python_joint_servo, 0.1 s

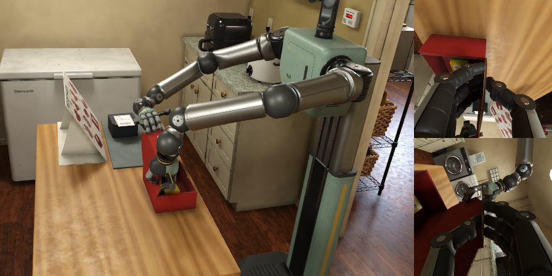R joints 62 36 -87 57 -5 70 71, 647 -85 1087, -1 100 1, 21 -1 98, 0, tips 0 -8 144, 23 9 146, 0 7 146, -23 5 145. L joints 93 25 -117 58 -50 39 -46, 679 147 1015, -1 -48 -88, 100 0 -2, 0, tips 0 9 144, 23 -5 146, 0 -5 147, -23 -6 146. Torso joints 861. Base. Camera 991 1367 1821, -32 -84 -45, -95 32 9
right.servo_j([1.090, 0.635, -1.521, 1.000, -0.093, 1.219, 1.238])
right.gripper.move(0.000)
right.move_thumb(0.000, -0.008, 0.144)
right.move_index(0.023, 0.009, 0.146)
right.move_middle(0.000, 0.007, 0.146)
right.move_ring(-0.023, 0.005, 0.145)
left.servo_j([1.623, 0.443, -2.036, 1.006, -0.873, 0.673, -0.805])
left.gripper.move(0.000)
left.move_thumb(0.000, 0.009, 0.144)
left.move_index(0.023, -0.005, 0.146)
left.move_middle(0.000, -0.005, 0.147)
left.move_ring(-0.023, -0.006, 0.146)
torso.move(0.861)
base.move(0.000, 0.000, 0.000)

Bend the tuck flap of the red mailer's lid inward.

right.servo_j([1.086, 0.618, -1.578, 0.966, 0.039, 1.231, 1.019])
right.move_thumb(0.000, 0.014, 0.130)
right.move_index(0.023, -0.007, 0.139)
right.move_middle(0.000, -0.006, 0.140)
right.move_ring(-0.023, -0.004, 0.141)
left.servo_j([1.623, 0.443, -2.036, 1.006, -0.872, 0.673, -0.806])
left.move_thumb(0.000, -0.016, 0.129)
left.move_index(0.023, 0.010, 0.139)
left.move_middle(0.000, 0.009, 0.139)
left.move_ring(-0.023, 0.005, 0.140)
